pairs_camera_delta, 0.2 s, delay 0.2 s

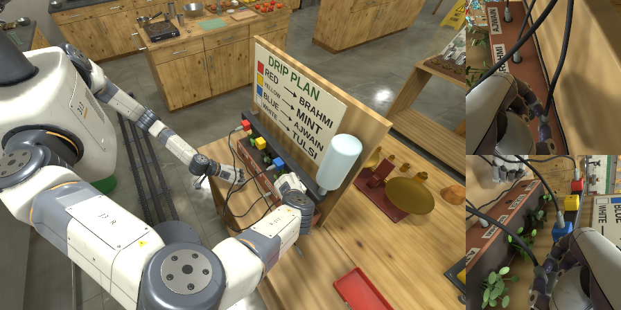R 203 122 718, 59 22 78, -50 -66 57, 2, tips 22 35 107, 18 59 108, 7 45 63, -10 43 55, -22 42 51. L 38 97 1016, 55 -5 83, -74 -50 46, 3, tips 18 -33 107, 18 -57 109, 7 -45 63, -10 -43 56, -22 -42 51. Base. Camera 885, -5 -64 -77

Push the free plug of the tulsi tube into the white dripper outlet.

R: position x=+3 y=+0 z=+2 rotation rx=-0.1 ry=+0.0 rz=+0.1 grip=-2 thumb thumb_x=+1 thumb_y=+27 thumb_z=-20 index index_x=+7 index_y=-27 index_z=-21 middle middle_x=+0 middle_y=+0 middle_z=+0 ring ring_x=+0 ring_y=+1 ring_z=+0 little little_x=+1 little_y=-1 little_z=+1 | L: position x=+23 y=+8 z=-15 rotation rx=+0.2 ry=+10.6 rz=+13.3 grip=-2 thumb thumb_x=+2 thumb_y=-19 thumb_z=-11 index index_x=+4 index_y=+18 index_z=-12 ring ring_x=+0 ring_y=+0 ring_z=+0 little little_x=+0 little_y=+0 little_z=+0 | base forward=+0 left=+0 turn_left=+0.0
